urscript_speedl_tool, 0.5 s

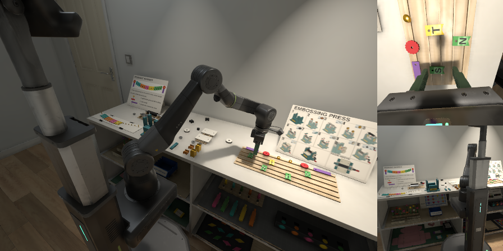R 385 578 768, -1 100 0, -47 0 -88, 57. Base. Camera 654, 1 49 87, 100 -1 0

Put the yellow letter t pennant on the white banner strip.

speedl(in_tool([0.172, -0.012, 0.036, 0.00, 0.00, 0.00]), a=5)
rq_move(123)
set_base([0.000, 0.000, 0.000])
